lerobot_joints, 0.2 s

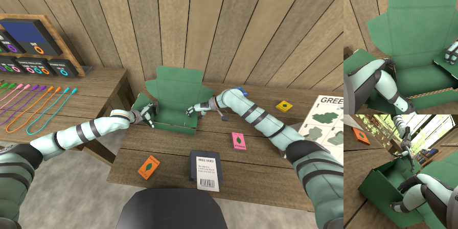R joints 47 46 -38 90 112 -69 -29, 517 -121 61, 4 20 -98, 19 96 20, 34, tips 14 16 104, 18 63 105, 4 64 105. L joints 46 53 -55 108 43 -39 97, 517 81 59, 3 -67 -74, -100 1 -5, 81, tips 13 31 89, 18 -110 90, 3 -111 91. Torso joints 222. Base. Head 0 44. Camera 151 -1 558, 61 0 -79, 0 -100 0
{"right_j1.pos": 46.9, "right_j2.pos": 46.0, "right_j3.pos": -37.7, "right_j4.pos": 90.4, "right_j5.pos": 111.6, "right_j6.pos": -69.1, "right_j7.pos": -29.2, "right_grip.pos": 43, "right_thumb_x.pos": 13.8, "right_thumb_y.pos": 16.4, "right_thumb_z.pos": 104.3, "right_index_x.pos": 17.7, "right_index_y.pos": 62.6, "right_index_z.pos": 104.9, "right_middle_x.pos": 3.7, "right_middle_y.pos": 64.3, "right_middle_z.pos": 105.3, "left_j1.pos": 45.6, "left_j2.pos": 53.2, "left_j3.pos": -55.1, "left_j4.pos": 108.4, "left_j5.pos": 43.2, "left_j6.pos": -39.3, "left_j7.pos": 97.1, "left_grip.pos": 100, "left_thumb_x.pos": 13.4, "left_thumb_y.pos": 31.1, "left_thumb_z.pos": 88.9, "left_index_x.pos": 18.1, "left_index_y.pos": -109.8, "left_index_z.pos": 89.9, "left_middle_x.pos": 3.4, "left_middle_y.pos": -110.7, "left_middle_z.pos": 90.6, "t1.pos": 222.3, "forward.pos": 0.0, "left.pos": 0.0, "turn_left.pos": 0.0, "pan.pos": 0.0, "tilt.pos": 43.9}

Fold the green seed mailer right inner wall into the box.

{"right_j1.pos": 49.8, "right_j2.pos": 46.0, "right_j3.pos": -41.4, "right_j4.pos": 90.6, "right_j5.pos": 107.5, "right_j6.pos": -70.6, "right_j7.pos": -23.4, "right_grip.pos": 22, "right_thumb_x.pos": 14.8, "right_thumb_y.pos": 23.4, "right_thumb_z.pos": 103.3, "right_index_x.pos": 17.7, "right_index_y.pos": 59.6, "right_index_z.pos": 104.9, "right_middle_x.pos": 3.7, "right_middle_y.pos": 62.8, "right_middle_z.pos": 104.3, "left_j1.pos": 45.7, "left_j2.pos": 53.1, "left_j3.pos": -55.3, "left_j4.pos": 108.2, "left_j5.pos": 43.5, "left_j6.pos": -39.2, "left_j7.pos": 97.0, "left_grip.pos": 100, "left_thumb_x.pos": 11.4, "left_thumb_y.pos": 31.1, "left_thumb_z.pos": 88.9, "left_index_x.pos": 12.2, "left_index_y.pos": -109.9, "left_index_z.pos": 89.1, "left_middle_x.pos": 7.4, "left_middle_y.pos": -107.2, "left_middle_z.pos": 92.4, "t1.pos": 222.1, "forward.pos": 0.0, "left.pos": 0.0, "turn_left.pos": 0.0, "pan.pos": 0.0, "tilt.pos": 43.9}
